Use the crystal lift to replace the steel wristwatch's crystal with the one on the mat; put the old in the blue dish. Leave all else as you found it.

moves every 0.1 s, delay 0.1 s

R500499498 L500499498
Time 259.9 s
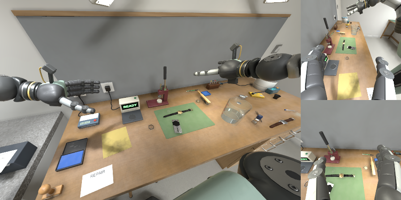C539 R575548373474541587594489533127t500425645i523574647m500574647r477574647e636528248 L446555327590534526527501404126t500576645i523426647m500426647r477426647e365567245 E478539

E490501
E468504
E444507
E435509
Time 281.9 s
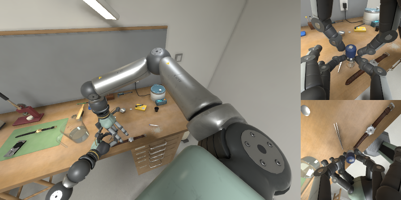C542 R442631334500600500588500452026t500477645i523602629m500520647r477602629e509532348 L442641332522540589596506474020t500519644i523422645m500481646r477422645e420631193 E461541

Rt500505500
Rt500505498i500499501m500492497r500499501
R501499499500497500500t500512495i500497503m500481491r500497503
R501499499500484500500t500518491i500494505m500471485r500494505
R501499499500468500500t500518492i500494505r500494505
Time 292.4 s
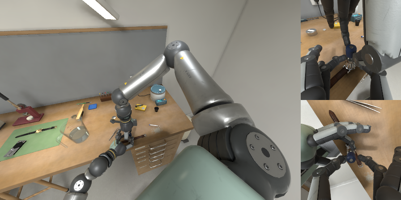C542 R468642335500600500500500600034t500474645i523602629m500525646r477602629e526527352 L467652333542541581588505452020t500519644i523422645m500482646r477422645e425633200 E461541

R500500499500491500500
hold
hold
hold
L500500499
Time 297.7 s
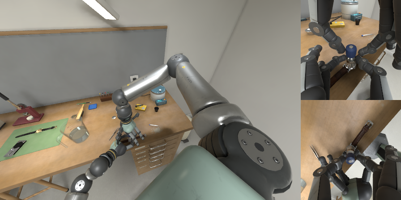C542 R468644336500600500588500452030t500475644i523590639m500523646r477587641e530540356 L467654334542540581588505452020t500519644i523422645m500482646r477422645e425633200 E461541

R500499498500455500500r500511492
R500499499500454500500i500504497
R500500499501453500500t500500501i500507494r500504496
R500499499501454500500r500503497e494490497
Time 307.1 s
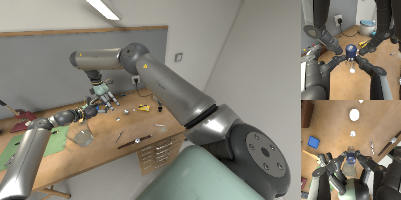C542 R426609374500600500584500446035t500473645i523602629m500525647r477601631e488525334 L425618372550540576582505443020t500519644i523422645m500482646r477422645e399602246 E461541

B540547473
B542549472
B544552470
B544552470
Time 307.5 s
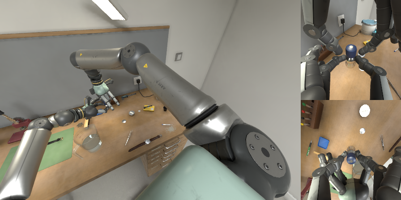C542 R426609374500600500584500446035t500473645i523602629m500525647r477601631e490525334 L425618372550540576582505443020t500519644i523422645m500482646r477422645e401602246 E461541

B545553470
B544552471
B542550472
B540547473
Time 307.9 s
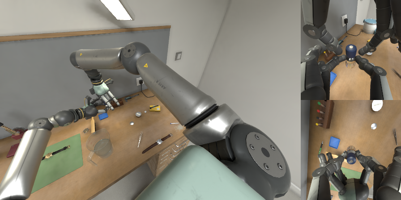C542 R426609374500600500584500446035t500473645i523602629m500525647r477601631e491524334 L425618372551540576582505443020t500519644i523422645m500482646r477422645e402602246 E461541

B537544475
B533540478
B530536480
B526531483
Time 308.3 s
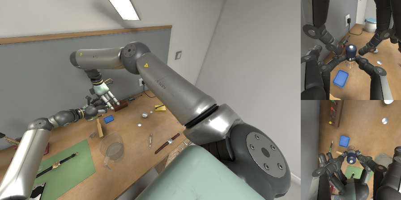C542 R427609374500600500584500446035t500473645i523602629m500525647r477601631e492524334 L426618372551540576582505443020t500519644i523422645m500482646r477422645e403602245 E461541

B520524486
B515518489
B510513493
B505506497
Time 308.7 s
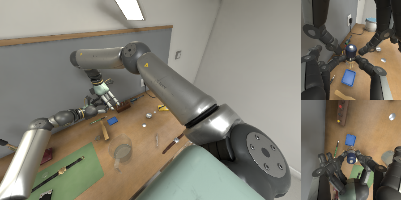C542 R427609374500600500584500446035t500473645i523602629m500525647r477601631e492524334 L426618372551540576582505443020t500519644i523422645m500482646r477422645e402602246 E461541

hold
hold
hold
hold
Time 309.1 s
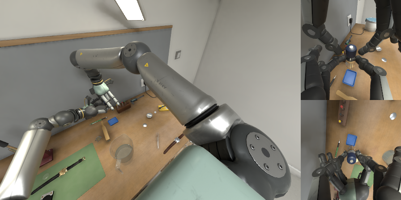C542 R426608374500600500584500446035t500473645i523602629m500525647r477601631e491524334 L425618372551540576582505443020t500519644i523422645m500482646r477422645e402602245 E461541

hold
Lt500477490m500538478
hold
hold
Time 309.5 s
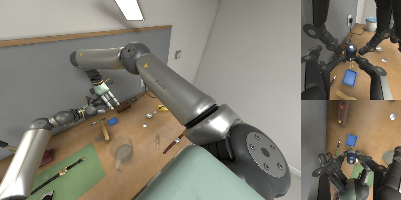C542 R426609374500600500584500446035t500473645i523602629m500525647r477601631e491524333 L425618372551540576582505443020t500519644i523422645m500482646r477422645e402602245 E461541

hold
hold
R502508498 L501508498
R502518497 L500519498
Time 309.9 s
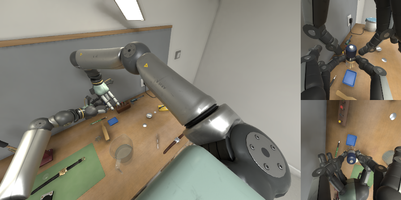C542 R426609374500600500584500446035t500473645i523602629m500525647r477601631e491524334 L425618372551540576582505443020t500519644i523422645m500482646r477422645e402602245 E461541

R502531496 L501531498
R502539497 L501539498
R502541496 L501542497
R502538496 L501539497
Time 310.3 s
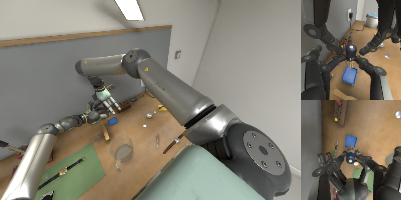C542 R426621373500600500584500446035t500473645i523602629m500525647r477601631e491531336 L425631372551540576582505443020t500519644i523422645m500482646r477422645e404605244 E461541

R502527497 L501527498
R502516498 L501517498500499500500
R502506498 L501506498
hold
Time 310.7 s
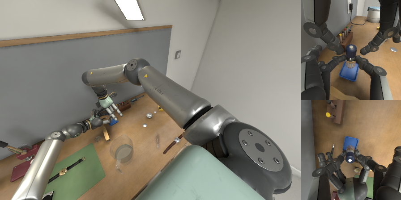C542 R427634372500600500584500446035t500473645i523602629m500525647r477601631e491538337 L425645371550540577582505443020t500519644i523422645m500482646r477422645e407608243 E461541

hold
L500499499
hold
hold
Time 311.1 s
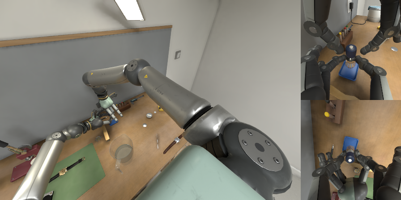C542 R427635372500600500584500446035t500473645i523602629m500525647r477601631e491538338 L425645371550540577582505444020t500519644i523422645m500482646r477422645e407608244 E461541

R504503499500503504500 L502501499500500503500
R506507500499507507500 L503504499500500507500
R509510501498510510500 L505508500499500510500
R510512501498511512500 L505511500499500511500
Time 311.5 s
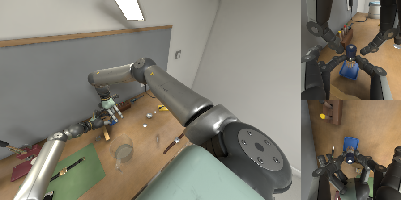C542 R428637373493600499580505440035t500473645i523602629m500525647r477601631e497539342 L426647371547544577582511443020t500519644i523422645m500482646r477422645e407608243 E461541

R509512501498511512500 L504511500499500511500
R507511500497510510500 L503509499499500510500
R505507500498507507500 L502506499500500508500
R503504499499505505500 L501503499500500505500
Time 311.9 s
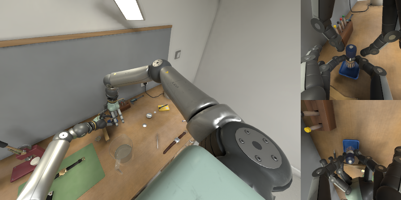C542 R430642373478598498569514429035t500473645i523602629m500525647r477601631e512543350 L427652371541551576579521443020t500519644i523422645m500482646r477422645e407609242 E461541

L501501498
hold
R501499498
hold
hold
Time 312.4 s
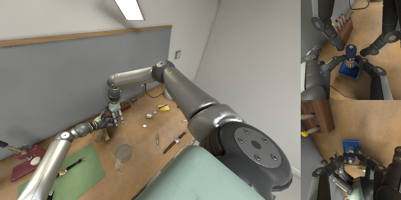C542 R431643373474597499565516426035t500473645i523602629m500525647r477601631e517545352 L427653372538553576578525443020t500519644i523422645m500482646r477422645e408609243 E461541

L500499499
R500500498 L500500499
R500501498 L500500498
R501502499 L501501498
R501501499 L500501498
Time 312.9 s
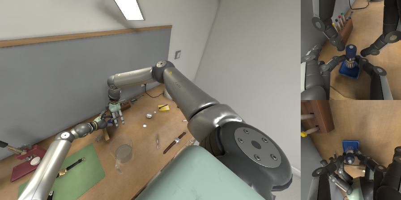C542 R431644373474597499565516426035t500473645i523602629m500525647r477601631e517545352 L427653372538553576578525443020t500519644i523422645m500482646r477422645e408609243 E461541

R501501498 L500501499
R500501498 L500501499
R500502499 L501500499
L501501498
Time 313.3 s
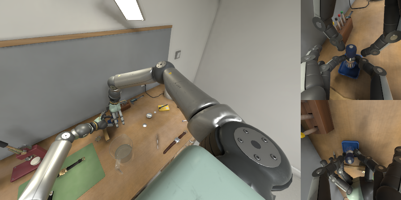C542 R431645373474597499565516426035t500473645i523602629m500525647r477601631e517546352 L427654372538553576578525443020t500519644i523422645m500482646r477422645e408609243 E461541

R500501498 L501502498
R500499499 L500499499
hold
R501498499
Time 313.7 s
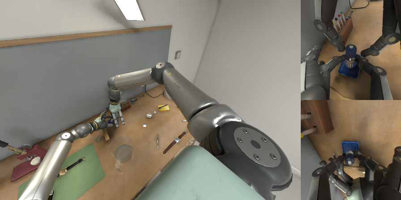C542 R431645374474597499565516426035t500473645i523602629m500525647r477601631e516546352 L427654372538553576578525443020t500519644i523422645m500482646r477422645e408609243 E461541

hold
L500499498
hold
hold
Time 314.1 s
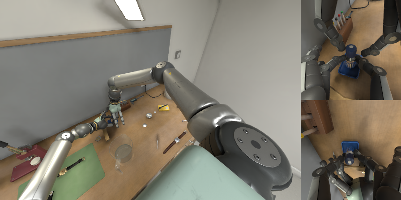C542 R431645373474597499565516426035t500473645i523602629m500525647r477601631e517546352 L427654372538553576578525443020t500519644i523422645m500482646r477422645e408609243 E461541

hold
Rt500502500m500498500r500502498
Rt500505500m500495500
hold
Rt500505500m500495500
Rt500500501m500495500
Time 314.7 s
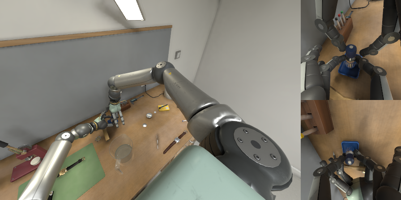C542 R431645373474597499565516426028t500476645i523602629m500522647r477600631e517546352 L427654372538553576578525443020t500519644i523422645m500482646r477422645e408609243 E461541

Rt500499500m500495500
Rt500504499m500496499r500502498
R500499499500497500500t500510496i500496504m500489495r500500499
R500499499504484500500t500517493i500494505m500480490r500497502
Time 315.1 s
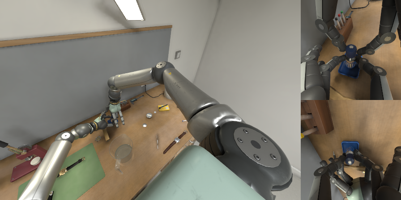C542 R431645373474597499565516426022t500477645i523602629m500516646r477600632e517546352 L427654372538553576578525443020t500519644i523422645m500482646r477422645e408609243 E461541

R500499498509470501500t500520492i500494505m500475487r500495504
R500498498511460501500i500494505m500476488r500495503
R501498498512455501500i500494505m500475488r500497502
R501499498513455501500i500493505r500498501
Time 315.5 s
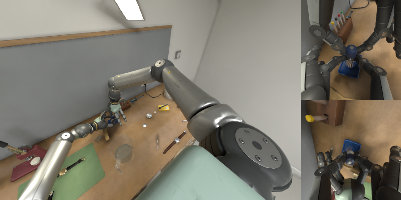C542 R431645373474597498589523460017t500480644i523596635m500514645r477592638e515543352 L427654372538553576578525443020t500520645i523422645m500482646r477422645e408610243 E461541

R501498498513454501500e496495498 L500499499
R501498498512454501500t500519493r500502499e497501499
R501499498512455501500i500496502e498506500 Lm500536479
R501499498512459501500
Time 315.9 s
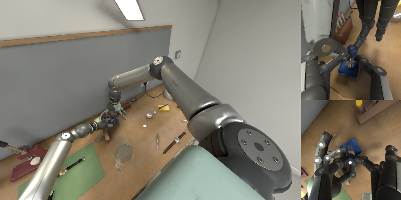C542 R431645374474596498592526530017t500480644i523589640m500514645r477585642e514540351 L427654371538553576578525443020t500520645i523422645m500483645r477422645e408610243 E461541

R501499498509467500500t500514495m500481492r500501499e496504499
R501499497505481500500t500505499i500501499m500493498r500499501
Rt500499500i500503498m500499500
R502500498500499500500m500500499
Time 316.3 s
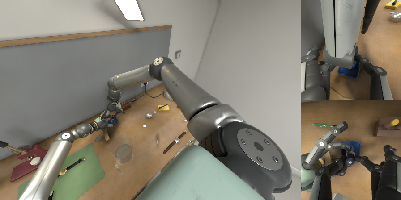C542 R431645374474596498568520571017t500480644i523586641m500515645r477587641e514541351 L427654372538553576578525443020t500520645i523422645m500483645r477422645e408610243 E461541

R502500498t500499499m500500499
Ri500501500m500501499
R501499499499503500500t500498499m500503500 Lm500535481
R500499499496516500500t500495500i500504497m500507501r500505497
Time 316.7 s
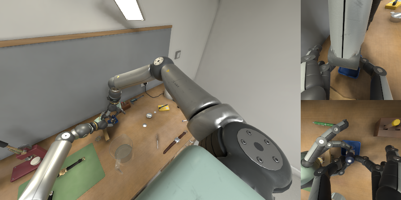C542 R431645373474596498565520573022t500477644i523589639m500517645r477587642e515541351 L427654372538553576578525443020t500520645i523422645m500483645r477422645e408610243 E461541

R500499499492531499500t500494500i500508494r500509494
R501499499489541499500t500497500i500510492m500505501r500510492
R501499499488545499500t500499501i500509493m500503501r500506495
R501500499488545499500i500506495r500505496
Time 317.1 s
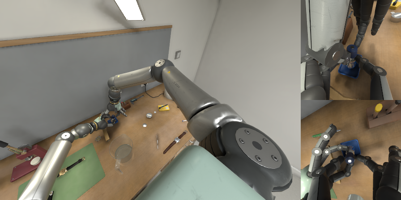C542 R431645373474596498589525538033t500473644i523596635m500523646r477593637e516545352 L427654372538553576578525443020t500520645i523422645m500483645r477422645e408609243 E461541

R500499498487546499500
R500499498487547499500r500511491
R501499499488545499500t500502500i500501499m500498500r500509493
R501499499490540500500t500505500m500495500 Lt500475489
